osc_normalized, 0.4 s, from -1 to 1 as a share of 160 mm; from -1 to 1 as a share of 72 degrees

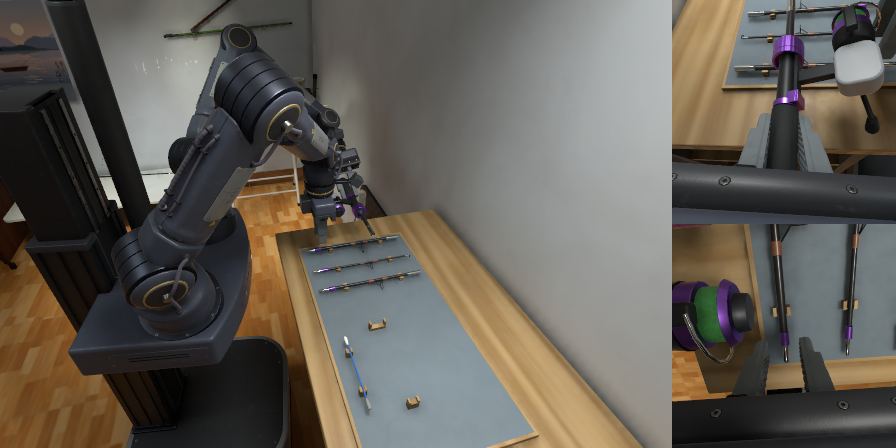R 357 38 69, 0 0 -100, 16 -99 0, 28. L 450 185 90, 23 -74 -64, -97 -15 -18, 24. Base. Camera 303 -698 636, 10 80 -59, 99 -11 1

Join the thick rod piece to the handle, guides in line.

[-0.007, -0.002, -0.226, 0.000, 0.000, 0.000, 0.49, 0.000, 0.000, 0.000, 0.000, 0.000, 0.000, 1.00, 0.000, 0.000, 0.000]
